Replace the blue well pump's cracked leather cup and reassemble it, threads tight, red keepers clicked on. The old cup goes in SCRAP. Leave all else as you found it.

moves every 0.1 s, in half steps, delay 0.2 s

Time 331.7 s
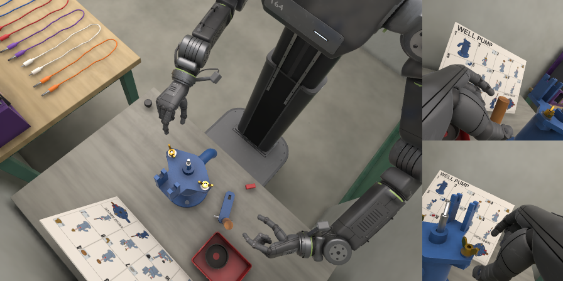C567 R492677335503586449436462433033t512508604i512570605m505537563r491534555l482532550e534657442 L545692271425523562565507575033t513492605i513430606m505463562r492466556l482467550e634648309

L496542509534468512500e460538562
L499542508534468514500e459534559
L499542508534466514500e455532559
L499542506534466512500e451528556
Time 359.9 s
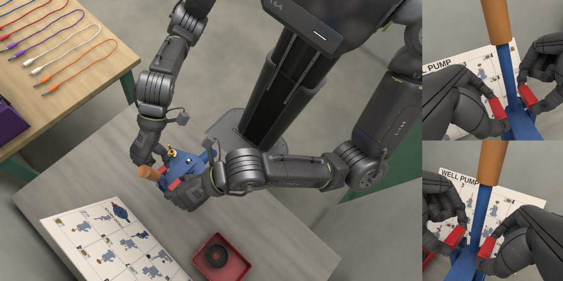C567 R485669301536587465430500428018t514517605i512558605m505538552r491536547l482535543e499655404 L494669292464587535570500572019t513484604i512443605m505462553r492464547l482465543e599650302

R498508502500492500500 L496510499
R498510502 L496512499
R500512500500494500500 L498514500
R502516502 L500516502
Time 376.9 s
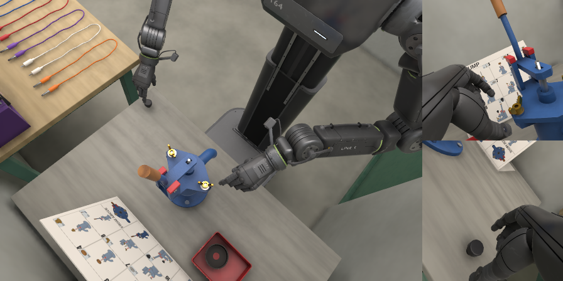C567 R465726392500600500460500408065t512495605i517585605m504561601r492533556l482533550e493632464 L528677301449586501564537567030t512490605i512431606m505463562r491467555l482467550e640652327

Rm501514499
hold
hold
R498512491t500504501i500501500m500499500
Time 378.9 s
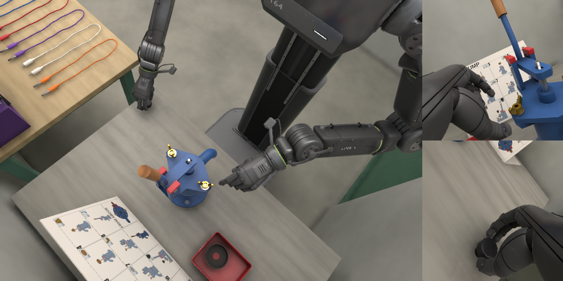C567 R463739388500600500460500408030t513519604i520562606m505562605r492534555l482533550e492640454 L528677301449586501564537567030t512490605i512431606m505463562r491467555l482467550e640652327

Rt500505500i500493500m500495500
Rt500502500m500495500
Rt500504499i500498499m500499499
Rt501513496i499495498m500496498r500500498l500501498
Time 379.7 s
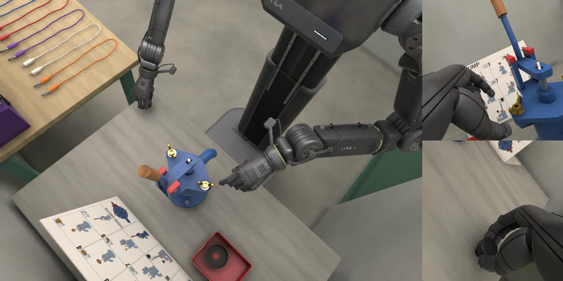C567 R463739388500600500460500408021t513523604i520558605m505558605r492533554l482533548e492640454 L528677301449586501564537567030t512490605i512431606m505463562r491467555l482467550e640652327

Rr500500498l500500498
Rr500500498l500500498
hold
Rr500500498l500500498
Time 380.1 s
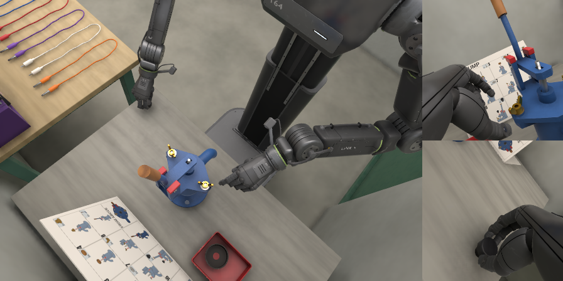C567 R463739388500600500460500408021t513523604i520557606m504557605r492533551l482533546e492640454 L528677301449586501564537567030t512490605i512431606m505463562r491467555l482467550e640652327

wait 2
R500488500r500501498l500501499
R502474498
R505450495500498500500
R510428488500494500500
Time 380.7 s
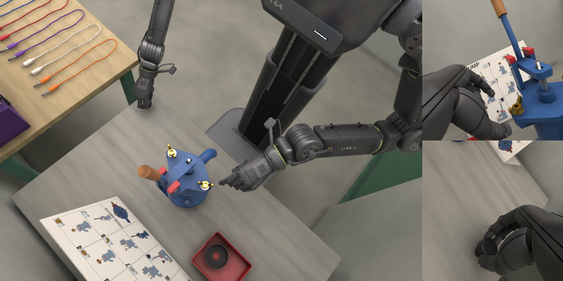C567 R463737388500600500460500408021t513523604i520557606m504557605r492534548l482534544e492639455 L528677301449586501564537567030t512490605i512431606m505463562r491467555l482467550e640652327

R520410471500484500500
R531402453500476500500
R540398436500466500500r500501499l500501499
R546396427500462500500
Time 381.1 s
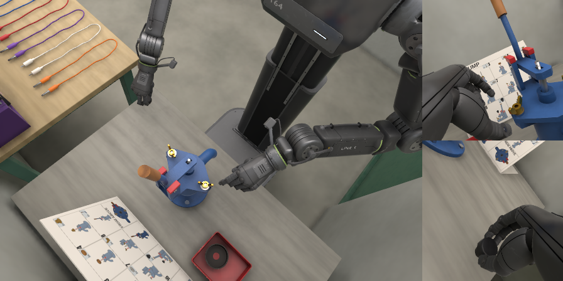C567 R465725384499600500466500406021t513523604i520557606m504557605r492534548l482534544e490633460 L528677301449586501564537567030t512490605i512431606m505463562r491467555l482467550e640652327

R549394422500458500500
R551394420500458498500
R553394420500458498500r499501500
R551394420498458498500
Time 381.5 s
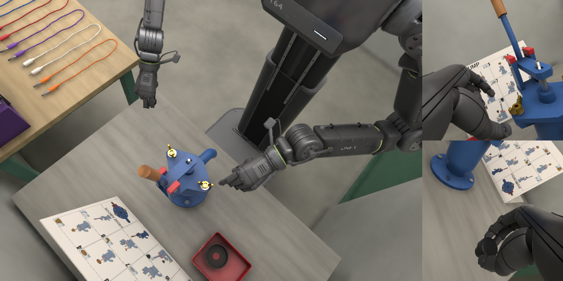C567 R473708371499600500488500401021t513523604i520557606m504557605r492535547l482535543e481627458 L528677301449586501564537567030t512490605i512431606m505463562r491467555l482467550e640652327

R551394420498458498500
R551394420498458498500
R551394420500458498500
R551394420500456500500
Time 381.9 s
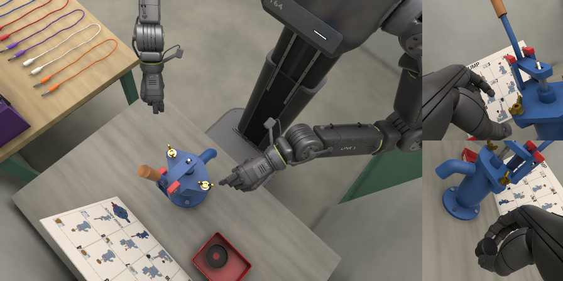C567 R481691358500600500511500401021t513523604i520557606m504557605r491536547l482535543e474625452 L528677301449586501564537567030t512490605i512431606m505463562r491467555l482467550e640652327

R551398420500456500500
R551404420500456500500
R548418417500456500500
R544434415500456500500
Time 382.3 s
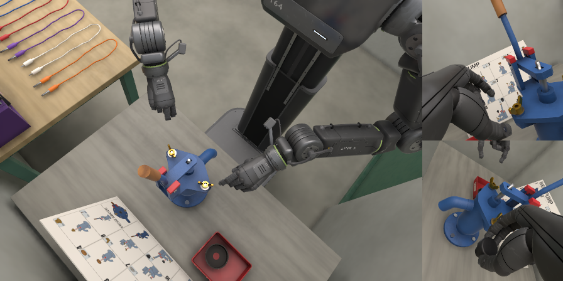C567 R489674345499600500534501406021t513523604i520557606m504557605r491536547l482535543e470628440 L528677301449586501564537567030t512490605i512431606m505463562r491467555l482467550e640652327

R539456412498456500500
R535474409498456498500
R533486408500456498500
R533490407500456500500e494492377
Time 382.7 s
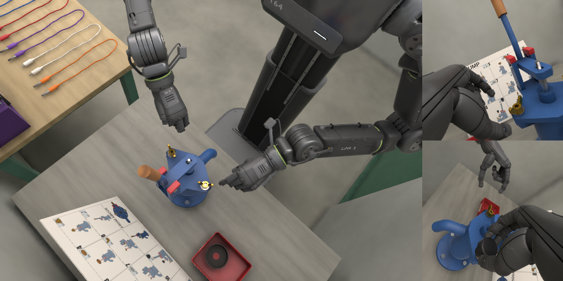C567 R495666331500600500557500418021t513523604i520557606m504557605r491536547l482535543e468631421 L528677301449586501564537567030t512490605i512431606m505463562r491467555l482467550e640652327

R533492410500458500500e490472380
R528492416498460502500e492464389
R523494433498468500500e498470412
R517496452498478500500e501476437
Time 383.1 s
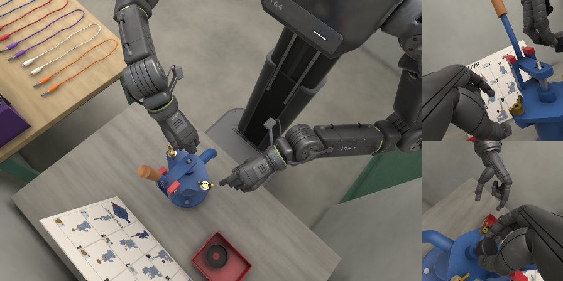C567 R500665316500600501575501434021t513523604i520557606m504557605r491536547l482535543e467629401 L528677301449586501564537567030t512490605i512431606m505463562r491467555l482467550e640652327

R511496476498488500500
hold
R502498498
hold
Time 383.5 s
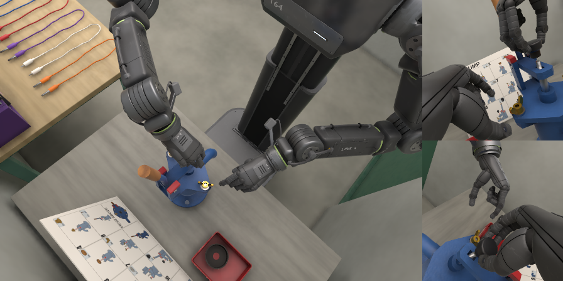C567 R502664310500600500581500442021t513523604i520557606m504557605r491536547l482535543e467626393 L528677301449586501564537567030t512490605i512431606m505463562r491467555l482467550e641652327

hold
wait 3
R499500506
hold
hold
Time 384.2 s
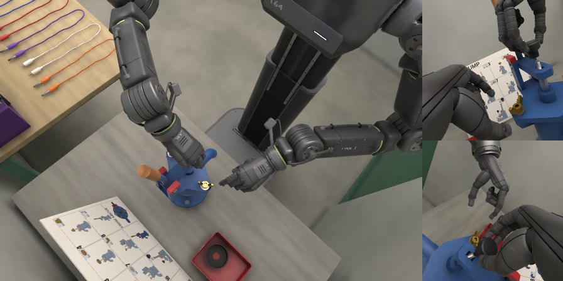C567 R502665309500600500581500442021t513523604i520557606m504557605r491536547l482535543e467626393 L528677301449586501564537567030t512490605i512431606m505463562r491467555l482467550e640652327

hold
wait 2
R502500502
R502504502
R501508504
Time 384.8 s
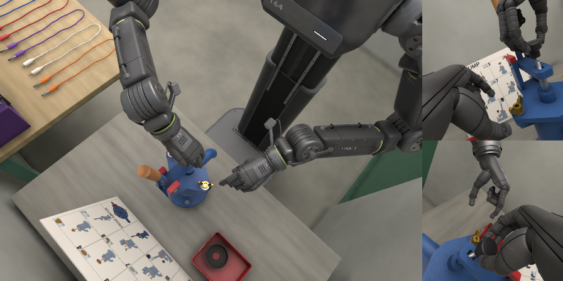C567 R502665310500600500581500442021t513523604i520557606m504557605r491536547l482535543e467626394 L528677301449586501564537567030t512490605i512431606m505463562r491467555l482467550e640652327

R501510504
R501512504
R502510502
R502508502
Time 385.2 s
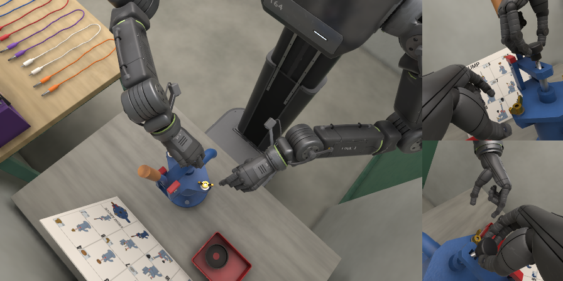C567 R502666310500600500581500442021t513523604i520557606m504557605r491536547l482535543e467627394 L528677301449586501564537567030t512490605i512431606m505463562r491467555l482467550e640652327

hold
R502502502
hold
hold
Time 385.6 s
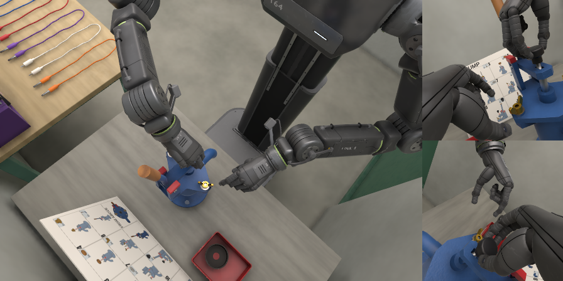C567 R502668310500600500581500442021t513523604i520557606m504557605r491536547l482535543e467627394 L528677301449586501564537567030t512490605i512431606m505463562r491467555l482467550e640652327

hold
R502500502
R502504502
R502506502
R502506502500508500500
R502504502500544500500
R502502502502588502500
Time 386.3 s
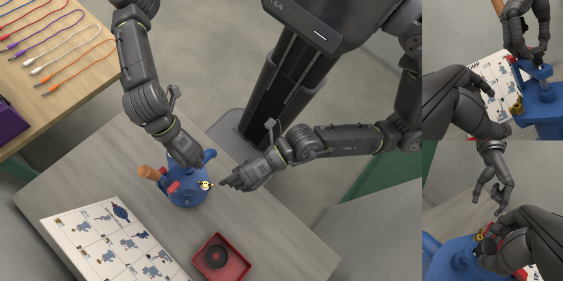C567 R502668310500600500581500442021t512523604i520557605m504557605r491536547l482535543e468628394 L528677301449586501564537567030t512490605i512431606m505463562r491467555l482467550e640652327

R502502502502620502500
R502500502498630500500t501519494i498488496m501491496
R500498500496598499500
R500496500
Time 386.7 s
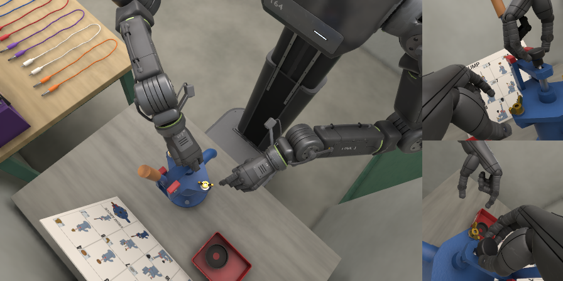C567 R502669310499600502547502412021t512523604i520557605m504557605r491536547l482535543e469631400 L528677301449586501564537567030t512490605i512431606m505463562r491467555l482467550e641652327

R500494502 L500498502
R500492502t504520494m500491497
R500492502500502500500
hold
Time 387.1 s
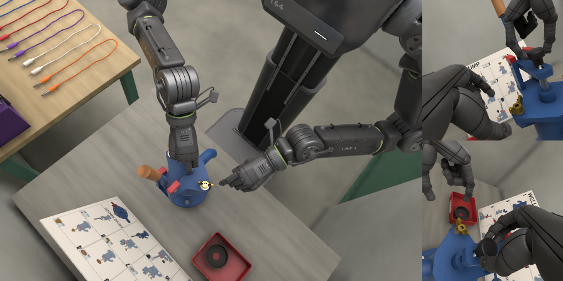C567 R502668310500600500515500401021t511522604i520556605m506557605r491536547l482535543e471634402 L528677301449586501564537567030t512490605i512431606m505463562r491467555l482467550e640652327

hold
hold
R502494502
R502496502
hold
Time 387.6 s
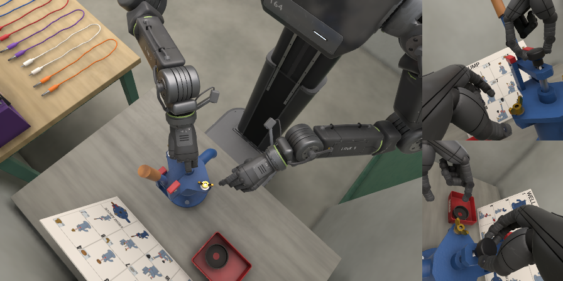C567 R502668310500600500515500401022t512522605i520557605m506557605r491536547l482535543e471634402 L528677301449586501564537567030t512490605i512431606m505463562r491467555l482467550e640652327

R502498502t502516496i499492498m500493498
Rt501505499i500497499m500498499
Rt500499500i500501500m500501500
Rt500499500i500501500m500501500
Rt500498500i499502500m500502500
Rt500498500i500502500m500502500
Rt500494500i500506500m500506500r500499501l500500501
Rt500491500i500509500m500508500r500499504
Ri500507500r500499503l501498504
Rm499504500r500499506l500499503
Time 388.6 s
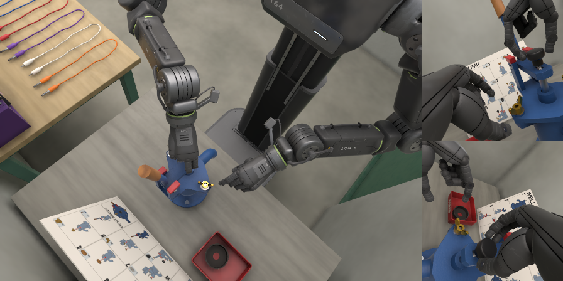C567 R502668310500600500515500401035t512515605i520564605m506564605r491535548l481535543e471634402 L528677301449586501564537567030t512490605i512431606m505463562r491467555l482467550e640652327

Rt501498500l501499505
hold
R500500498r500500502l501499502
R503502484l500500501
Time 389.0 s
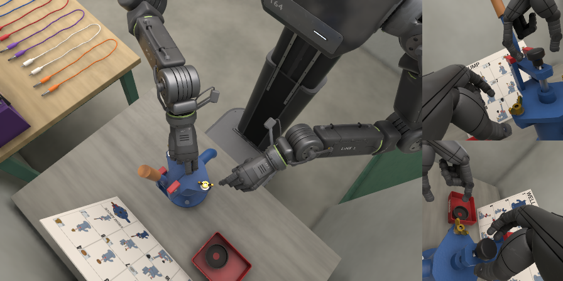C567 R502668310500600500515500401044t512511605i520567605m505568605r491534554l482533548e471634402 L528677301449586501564537567030t512490605i512431606m505463562r491467555l482467550e640652327

R505502470l500500501
R514502470500496500500l500500501
R520500477500494500500
R524500482498490500500t500503500
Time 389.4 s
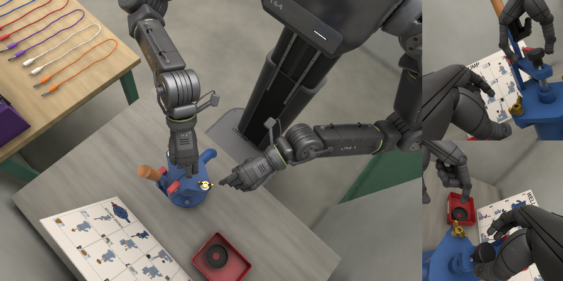C567 R503669307500600501515501401047t513508605i520567605m505568605r491534555l482533550e472634398 L528677301449586501564537567030t512490605i512431606m505463562r491467555l482467550e640652327

R522500482498490500500t501506500
R516500479498490500500t501509500
R509500475500490500500t501512500
R496500475500490500500t499514499
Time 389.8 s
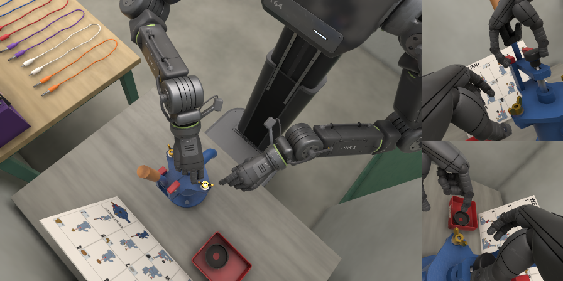C567 R506669304500600500520500402052t514502604i520567605m505568605r491534555l482533550e473635395 L528677301449586501564537567030t512490605i512431606m505463562r491467555l482467550e640652327

R488500477500488500500t496516499
R478500486498488502500t492515499
R472500497498488502500t489509499
R473500511498488500500t489502500
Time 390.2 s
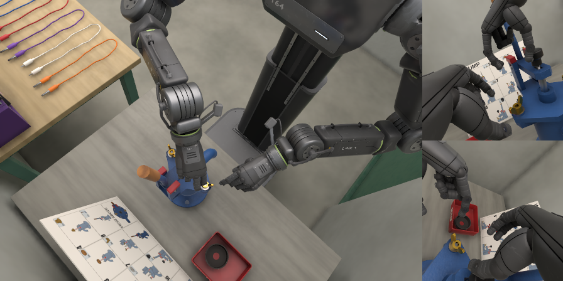C567 R506669300500600501526501403037t519518604i520567605m505568605r491534555l482533550e473633392 L529677301449586501564537567030t512490605i512431606m505463562r491467555l482467550e640652327

R478500520500488500500t492497500
R489500528500488500500t495493501
R498500530500488500500t498491501
R509500528500490500500t501489501
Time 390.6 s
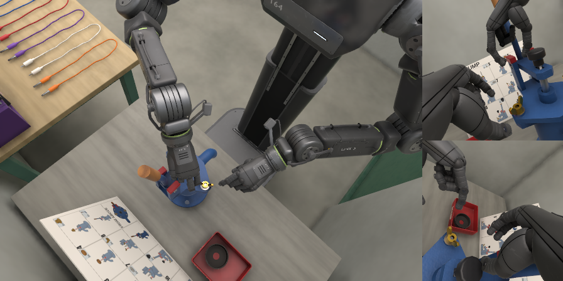C567 R502669302500600500532500405033t507522603i520567605m505568605r491534555l482533550e471632394 L528677301449586501564537567030t512490605i512431606m505463562r491467555l482467550e640652327

R518500524500490500500t503489501
R523500518500490500500t507490501
R528500511500488500500t509493501
R530498502500488500500t510497501
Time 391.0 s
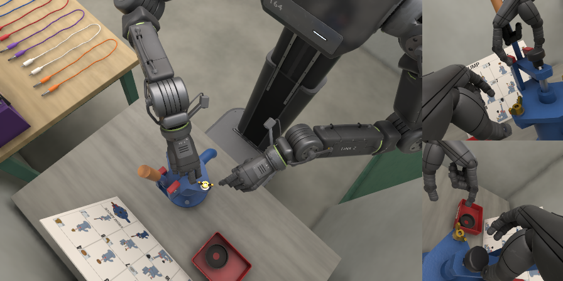C567 R503669306500600500538500407045t504509604i520567605m505568605r491534555l482533550e470632397 L528677301449586501564537567030t512490605i512431606m505463562r491467555l482467550e640652327

R528498491500490500500t509502501
R522498482500490500500t507506501
R513500476500490500500t505508500
R503500474500490500500t502511500
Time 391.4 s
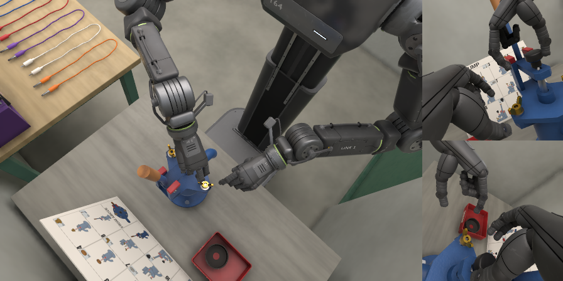C567 R507669305500600500544501410053t515502604i520567605m505568605r491534555l482533550e471632395 L528677301449586501564537567030t512490605i512431606m505463562r491467555l482467550e640652327

R494500477498490500500t498513500
R485498483498488500500t494513500
R477498490498488500500t493510500
R472500499500488500500t490505500
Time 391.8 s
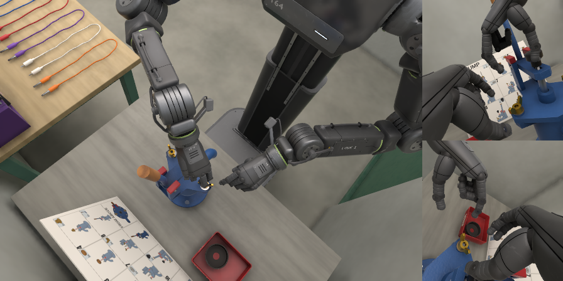C567 R508669302500600500549500413043t525512604i520567605m505568605r491534555l482533550e472631391 L529677301449586501564537567030t512490605i512431606m505463562r491467555l482467550e640652327

R474500509500488500500t488498501 L498500502
R480502521500488500500t486494500
R486502530500488500500t487488501
R498500532500490500500t492485501
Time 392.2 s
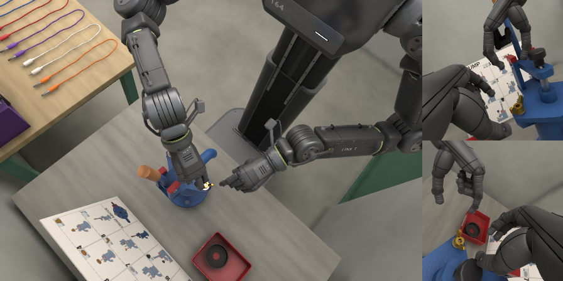C567 R504669301500600500554500416030t513525603i520567605m505568605r491534555l482533550e470630391 L528677300449586501564537567030t512490605i512431606m505463562r491467555l482467550e640652327

R508500532500490500500t498484501
R520500524498490500500t503487501
R525500517500490500500t506491501
R527500507500490500500t509496501
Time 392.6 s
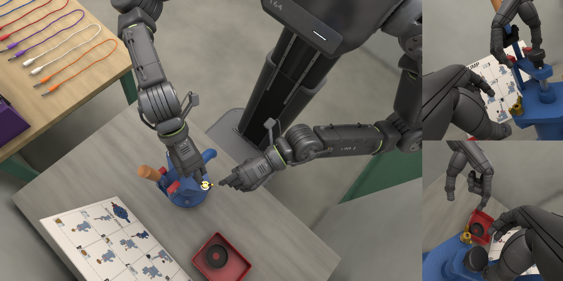C567 R504669306500600500559500419046t502509603i520567605m505568605r491534555l482533550e469630395 L528677301449586501564537567030t512490605i512431606m505463562r491467555l482467550e640652327

R529498497500488500500t510501501
R525500488500488500500t509505501
R520500481500490500500t507509501
R510500477500490500500t504512500
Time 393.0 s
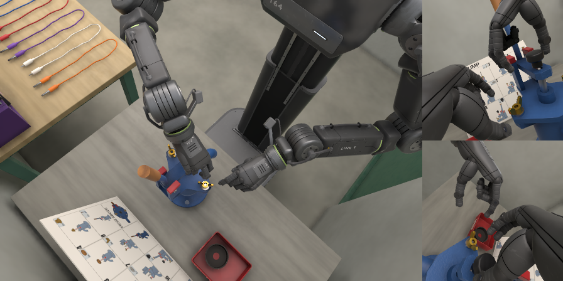C567 R508669307500600500564500423055t512499604i520567605m505568605r491534555l482533550e470630393 L528677301449586501564537567030t512490605i512431606m505463562r491467555l482467550e640652327

R500498476498490500500t501514500
R498498479498492500500t496516500
Rt493515500
hold
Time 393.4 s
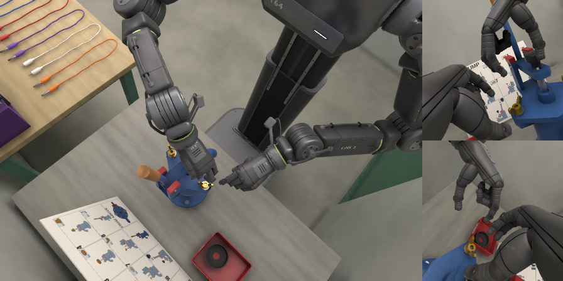C567 R510669304500600500568500427047t524508604i520567605m505568605r491534555l482533550e471630389 L528677301449586501564537567030t512490605i512431606m505463562r491467555l482467550e640652327

Rt489505500
Rt489500500
Rt489496500
R497500504t491494500
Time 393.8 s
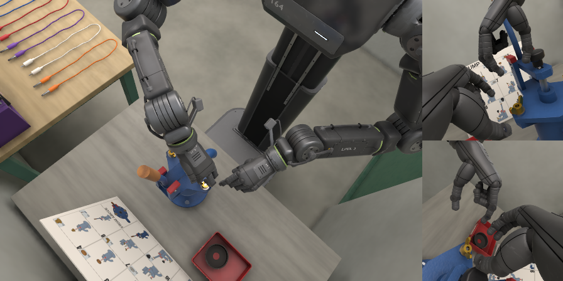C567 R509669302500600500569500427034t515521604i520567605m505568605r491534555l482533550e471629389 L528677301449586501564537567030t512490605i512431606m505463562r491467555l482467550e640652327

R490500500500496500500t494491500
R482500499500494500500t497490500
R477500502500490500500t499488500
R476500508500490500500t501487501
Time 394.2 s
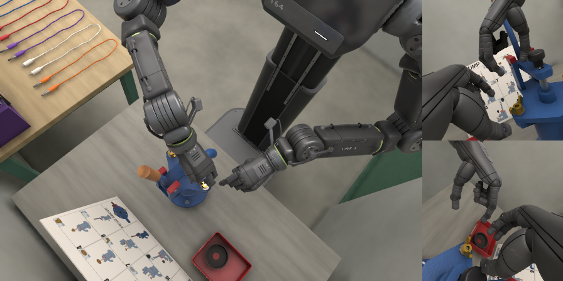C567 R509669302500600500570500429035t508520603i520567605m505568605r491534555l482533550e471629388 L529677301449586501564537567030t512490605i512431606m505463562r491467555l482467550e640652327

R478500518500490500500t502488501
R485498526500490500500t505489501
R495498530500490500500t506492500
R505498529500490500500t507496500
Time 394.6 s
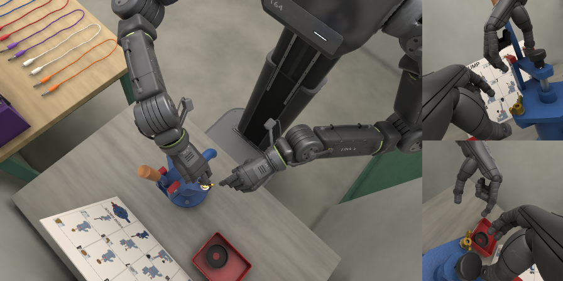C567 R505669303500600500574500433046t506509604i520567605m505568605r491534555l482533550e470628389 L528677301449586501564537567030t512490605i512431606m505463562r491467555l482467550e640652327

R514500525500490500500t507500500
R519500520500490500500t506503501
R524500511500488500500t504505501
R528500503500488500500t503507501
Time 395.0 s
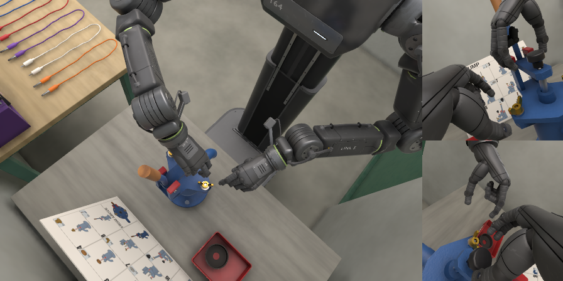C567 R506669308500600500578500437052t513503604i520567605m505568605r491534555l482533550e469628392 L528677301449586501564537567030t512490605i512431606m505463562r491467555l482467550e640652327

R527500495500488500500t502509500
R523500486500490500500t500510500
R514500480500490500500t498512500
R505498474500490500500t496512500
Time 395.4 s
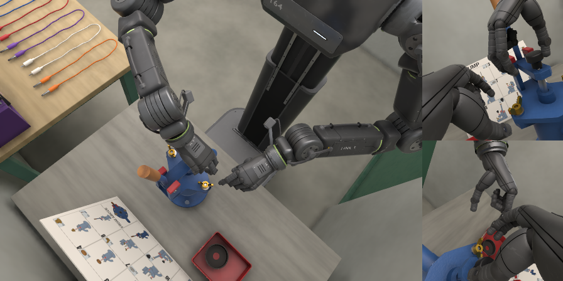C567 R510669308500600500582500442050t518504604i520567605m505568605r491534555l482533550e470629390 L528677301449586501564537567030t512490605i512431606m505463562r491467555l482467550e640652327

R494498477498488500500t492511500
R486498479498488500500t490507500
R476500487498488500500t488502500
R472500497500490500500t488496500
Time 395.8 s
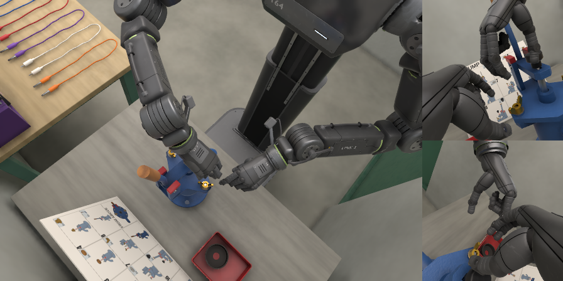C567 R511669304500600500585500447035t520520604i520567605m505568605r491534555l482533550e472628386 L529677301449586501564537567030t512490605i512431606m505463562r491467555l482467550e640652327

R474500509500490500500t490492500e489486502
R478500520500490500500t494489500e482482509
R487500528500488500500t498488500e481482513
R497498530500488500500t502490500e483486515
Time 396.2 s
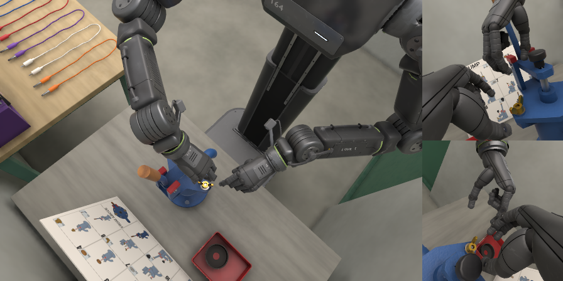C567 R507670304500600500588500452037t506518603i520567605m505568605r491534555l482533550e470626385 L528677301449586501564537567030t512490605i512431606m505463562r491467555l482467550e640652327

R507498530500490500500t505491501e488492512
R516498525500490500500t507494501
R521500518500490500500t509498501
R526500511500490500500t510503501
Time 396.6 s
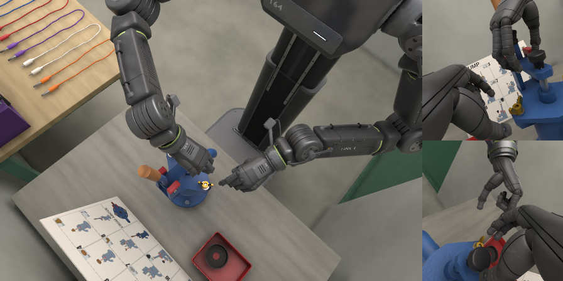C567 R506670308500600500591500458050t505505603i520567605m505568605r491534555l482533550e468625388 L528677301449586501564537567030t512490605i512431606m505463562r491467555l482467550e640652327

R528500501500490500500t508506501
R528498493500488500500t507509501
R521498484500488500500t504512500
R514498478500488500500t500515500e508486467
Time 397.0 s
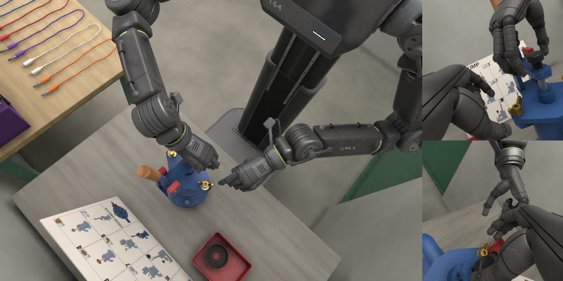C567 R510670310500600500593500463054t516500604i520567605m505568605r491534555l482533550e469625387 L528677301449586501564537567030t512490605i512431606m505463562r491467555l482467550e640652327

R507498475500490500500t497517500e506480467
R498498475498490500500t494520500e502478470
R491498480498488500500t493522500e500480476
R487498483498488500500t489524499e497480481
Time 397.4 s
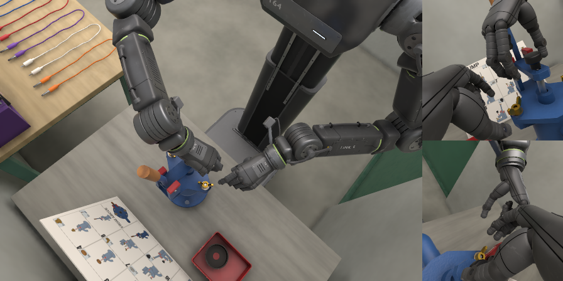C567 R510670307500600501595501469055t526500604i520567605m505568605r491534555l482533550e469623382 L528677302449586501564537567030t512490605i512431606m505463562r491467555l482467550e640652327

R483498491498488500500t485524499e494480489
R484500499500488500500t483522498e491480494
R487500506500488500500t480520498e490482500
R490500510500488500500t478517498e489482504
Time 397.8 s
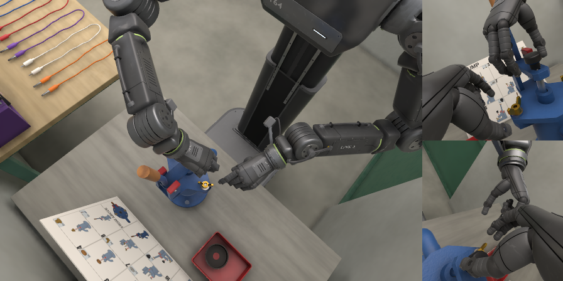C567 R507670308500600500597500474044t530511604i520567605m505568605r491534555l482533550e468619381 L528677302449586501564537567030t512490605i512431606m505463562r491467555l482467550e640652327

R482498511498490500500t478514498e484476507
R472498507t478511498
R473498501t476507497
R483498495t476502497
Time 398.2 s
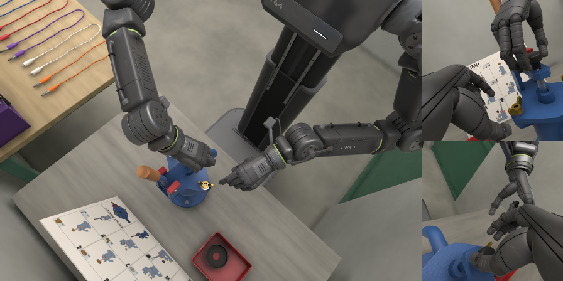C567 R504670310500600500598500479032t521523603i520567605m505568605r491534555l482533550e466616383 L528677301449586501564537567030t512490605i512431606m505463562r491467555l482467550e640652327

Rt481501496
Rt492498498
Rt508490503
Rt514489504
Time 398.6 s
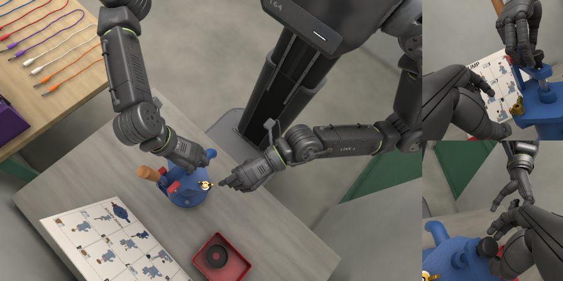C567 R502670309500600500598500480031t497523600i520567605m505568605r491534555l482533550e465616383 L528677300449586501564537567030t512490605i512431606m505463562r491467555l482467550e640652327

Rt514491503
Rt508495501
R500500502
hold
